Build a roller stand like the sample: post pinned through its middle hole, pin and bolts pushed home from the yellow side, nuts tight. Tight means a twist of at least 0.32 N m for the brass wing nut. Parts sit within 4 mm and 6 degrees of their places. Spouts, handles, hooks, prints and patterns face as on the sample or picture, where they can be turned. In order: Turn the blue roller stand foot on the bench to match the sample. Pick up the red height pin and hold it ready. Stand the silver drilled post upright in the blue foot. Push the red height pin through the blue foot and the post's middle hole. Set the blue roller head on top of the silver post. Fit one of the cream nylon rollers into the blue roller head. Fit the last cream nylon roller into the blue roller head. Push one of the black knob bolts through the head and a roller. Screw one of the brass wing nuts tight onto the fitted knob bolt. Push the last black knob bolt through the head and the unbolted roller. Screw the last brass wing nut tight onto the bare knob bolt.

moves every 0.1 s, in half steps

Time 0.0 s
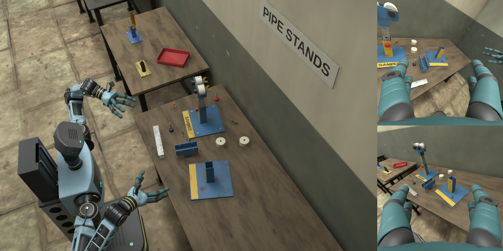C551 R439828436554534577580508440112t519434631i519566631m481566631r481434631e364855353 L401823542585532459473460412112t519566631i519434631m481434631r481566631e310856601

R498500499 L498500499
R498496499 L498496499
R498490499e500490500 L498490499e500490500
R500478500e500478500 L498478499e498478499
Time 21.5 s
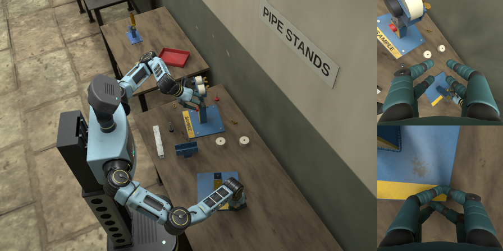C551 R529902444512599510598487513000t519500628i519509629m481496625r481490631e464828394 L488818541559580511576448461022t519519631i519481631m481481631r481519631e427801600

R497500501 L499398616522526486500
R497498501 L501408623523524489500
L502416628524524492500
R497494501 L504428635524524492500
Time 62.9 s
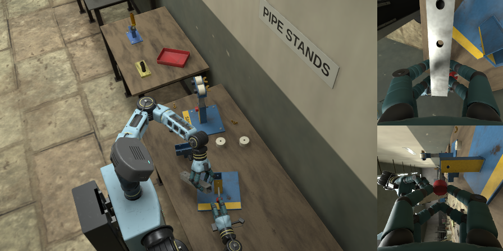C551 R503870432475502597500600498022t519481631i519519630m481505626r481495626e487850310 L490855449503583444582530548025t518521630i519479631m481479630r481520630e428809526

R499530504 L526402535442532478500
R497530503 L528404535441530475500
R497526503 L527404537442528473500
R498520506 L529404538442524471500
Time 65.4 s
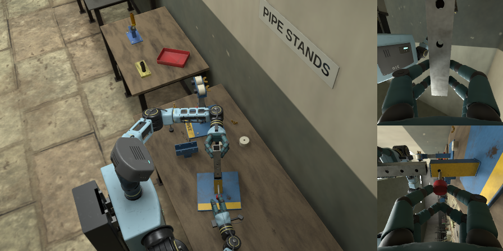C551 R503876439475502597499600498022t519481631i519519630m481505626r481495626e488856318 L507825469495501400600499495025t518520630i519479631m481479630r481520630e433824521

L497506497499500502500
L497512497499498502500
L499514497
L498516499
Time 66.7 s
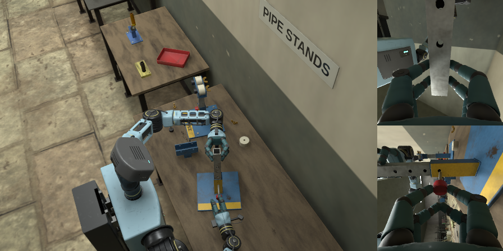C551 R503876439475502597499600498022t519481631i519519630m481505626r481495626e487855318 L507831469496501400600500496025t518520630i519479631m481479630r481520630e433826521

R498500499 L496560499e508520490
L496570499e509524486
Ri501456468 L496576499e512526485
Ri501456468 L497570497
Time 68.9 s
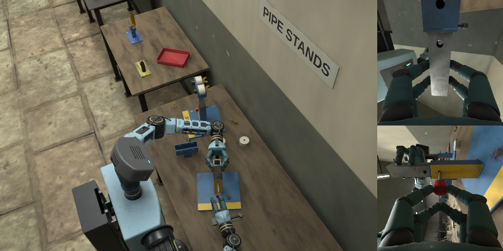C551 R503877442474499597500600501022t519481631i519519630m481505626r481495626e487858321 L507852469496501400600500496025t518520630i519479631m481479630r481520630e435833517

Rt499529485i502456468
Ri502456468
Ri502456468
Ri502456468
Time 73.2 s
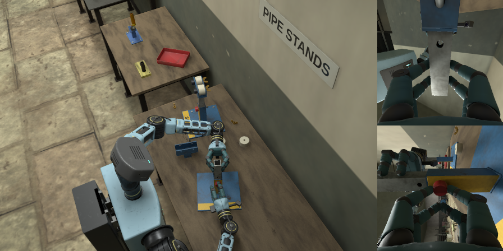C551 R503877457477500597500600500021t518482630i519519630m481505626r481495626e490861333 L507852468496501400600500496025t518521630i519479630m481479630r481521630e435833517

hold
Rt501516495i499474488m500485492r500515492 L496496499
Rt499500500i500501500m500501500r500501500
Rt500498500i500502500m500502500r500498500
R497500501t500496500i500504500m500504500r500496500
Rt501491500i500508500m500513502r500487502
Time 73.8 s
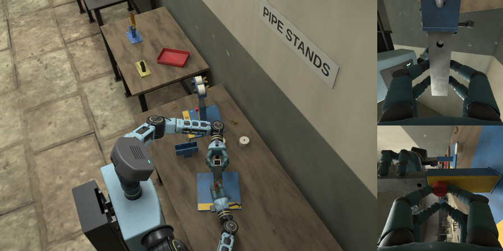C551 R503877457477500597500600500029t518478631i519523631m481509626r481491626e490861333 L507852469496501400600500496025t518521630i519479630m481479630r481521630e435833517

Rt501490500i500509500m500516503r500484503
Rt501495500i500504500m500515504r500484504
Rm500511503r500489503
Rt500501500r500493502
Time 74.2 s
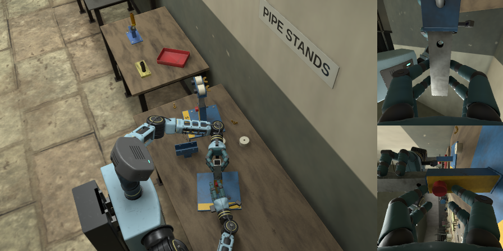C551 R503877457477500597500600500042t519471631i519529631m481525631r481475631e490861333 L507852469496501400600500496025t518521630i519479630m481479630r481521630e435833517

Rm500504501
hold
Rm500502500
Rr500499500
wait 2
L499498497t500486495i500524490m500524489r500477490
Lt500499500i500499500m500501500r500501500
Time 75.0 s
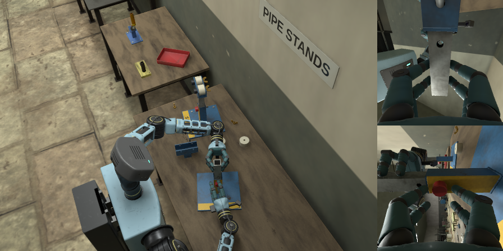C551 R503877457477500597500600499041t518471631i519528631m481529631r481472631e490861333 L507852469496501400600500496026t518521630i519479631m481479630r481521630e435833517

Lt500502500i500498500m500498500r500502500
Lt500504500i500496500m500496500r500504500
Lt500508500i500492500m500493500r500507500
Lt500509500i500492500m500492500r500508500
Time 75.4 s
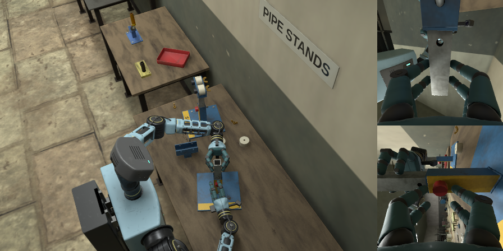C551 R503877457477500597500600500041t518471631i519528631m481529631r481472631e490861333 L507852468496501400600500496035t518526630i519474631m481475630r481526630e435833517

Lt500505500i500494500m500494500r500506500
L499500497t500502501r500503501
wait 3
R499498497 Lm500500501
L499500497
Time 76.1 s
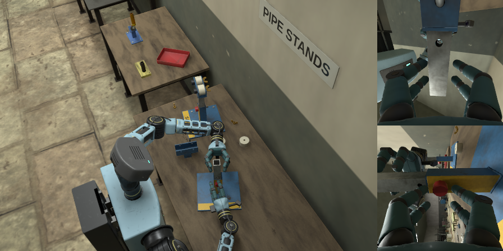C551 R503877457477500597500600500041t518471631i519528631m481529631r481472631e490861333 L507852468496501400600500496046t518531631i519469631m481469631r481531631e435833516

hold
hold
L499500510t500508500i500492500m500492500r500508500
R498500495 L498498525
R498500493 L497498550504498495500
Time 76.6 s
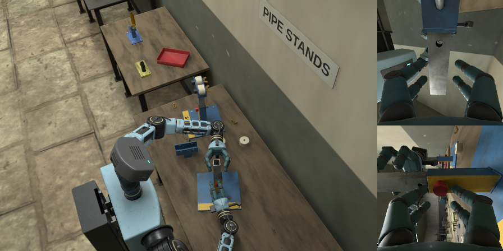C551 R503877457477500597500600500041t518471631i519528631m481529631r481472631e490861333 L507852470496501400600500496057t518537631i519464631m481464631r481536631e436833516

R499498491 L496498571510498491500
R498498493 L487498586521498478500
R498498493 L476496593534498463500
R498498493 L463496589544500452500
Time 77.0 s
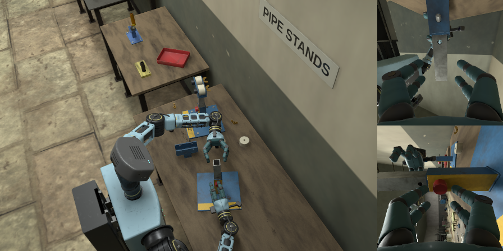C551 R503877456477501597500600499041t518471631i519528631m481529631r481472631e490861332 L506853484498511401599489497062t518539631i519461631m481461631r481539631e434829519

R499498491 L451496580552502448500
R499498491 L445498572555506447500
R499498491 L441500564556508448500
R499500491 L440502557558514448500
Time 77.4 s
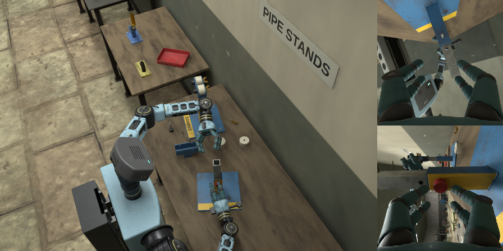C551 R503877455477500597500600499041t518471631i519528631m481529631r481472631e490861331 L497853497505541409591461487062t518539631i519461631m481461631r481539631e422822525

R499500491 L440504551560518451500
R499500491 L439504548561522454500
R499498491 L439506546559524457500
R499498491 L438508544560528462500
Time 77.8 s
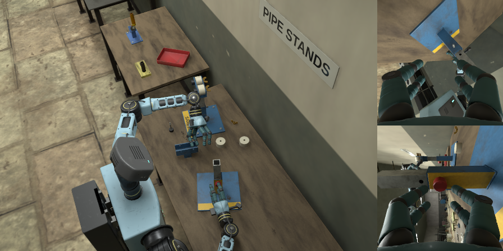C551 R503877454477500597500600499041t518471631i519528631m481529631r481472631e489860330 L487855507511568428575446461062t518539631i519461631m481461631r481539631e407814528

R499498491 L439510542561530464500
R499498491 L437514540563534467500
R499498491 L437518540561536471500
R499498491 L436524539562538475500
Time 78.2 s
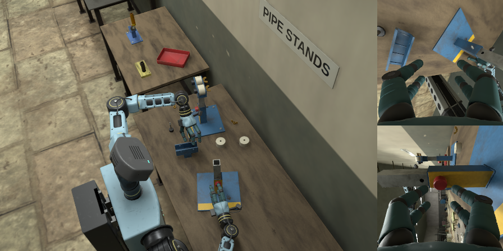C551 R503877452477501597500600499041t518471631i519528631m481529631r481472631e489860329 L477858515516587454553453430062t518539631i519461631m481461631r481539631e392807526

R499500491 L436532539564540480500
R501500492 L441544536565542485500
R499500491 L448556533563540488500
R499500491 L464572523554536491500
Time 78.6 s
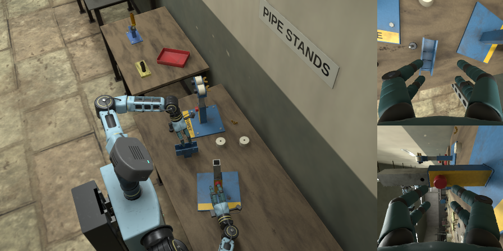C551 R503877451477500597500600500041t518471631i519528631m481529631r481472631e489860328 L467866523519597485529480407062t518539631i519461631m481461631r481539631e381799522

R499500491 L481580517544528496500
L495570509529518497500
R500498494 L503552503
L503528499
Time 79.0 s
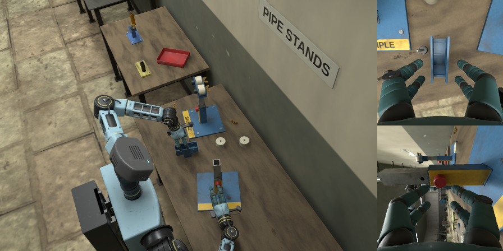C551 R503877450477500597500600499041t518471631i519528631m481529631r481472631e489860327 L465878526521598502516499401062t518539631i519461631m481461631r481539631e381799522

R499498496
L499502497
hold
hold
L501508498
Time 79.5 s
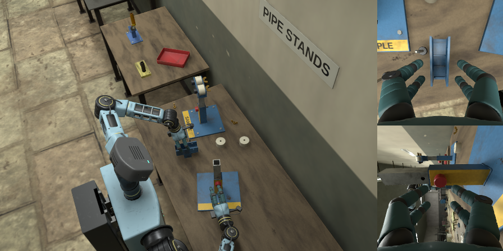C551 R503877450477500597500600499041t518471631i519528631m481529631r481472631e489860327 L465880526521598503516499401062t518539631i519461631m481461631r481539631e382800522

L503518499502502501500
L506534500
L510544501
L510546501
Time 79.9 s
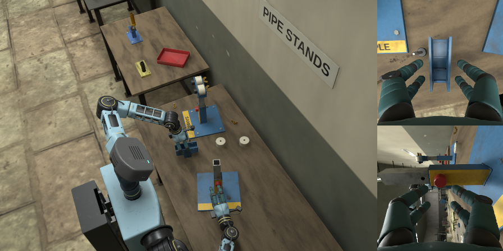C551 R503877450477501597500600499041t518471631i519528631m481529631r481472631e489860327 L466885526520598503515500401062t518539631i519461631m481461631r481539631e384802523

L508540501
L504528499
L503518499
hold
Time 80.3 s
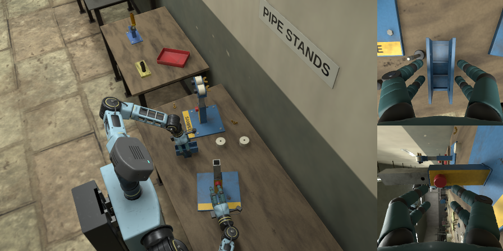C551 R503877450477501597500600499041t518471631i519528631m481529631r481472631e489860327 L468891526520598503516500401062t518539631i519461631m481461631r481539631e386805524

hold
hold
hold
Lt500488500i500512500m500512500r500488500
hold
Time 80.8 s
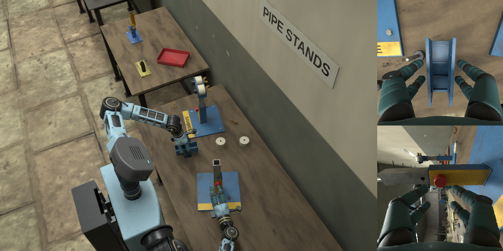C551 R503877450477500597500600499041t518471631i519528631m481529631r481472631e489860327 L468891526520598503515500401058t518536631i519463631m481463631r481537631e387805524

Lt500489500i500512501m500511500r500488500
Lt500495499i500509499m500509498r500491498
Lt500488496i500519494m500519494r500481494
Lt500480493i500530488m500530488r500470488
L499498497t500480493i500531488m500530488r500469488
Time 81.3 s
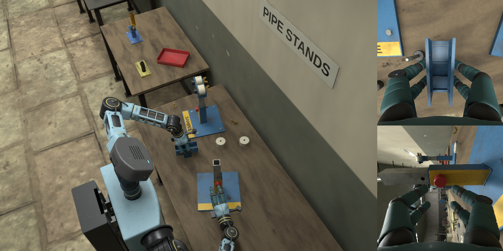C551 R503877450477501597500600499041t518471631i519528631m481529631r481472631e489860327 L468891526520598503515500401039t518527630i519472631m481473631r481528631e387806524

hold
Lm500530488
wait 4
L501496498
hold
hold
L499496497
hold
hold
L499486497
L499472497
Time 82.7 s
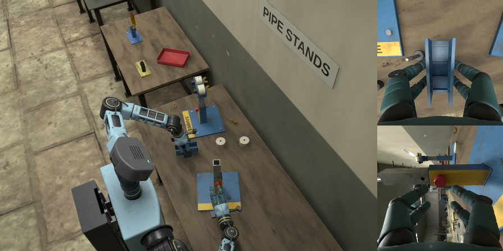C551 R503877450477501597500600499041t518471631i519528631m481529631r481472631e489860327 L468891526520598503516500401039t518527630i519472631m481473631r481528631e387805524

L501438496498500499500
L503406491494502500500
L509374482486506497500
L516360472479508495500
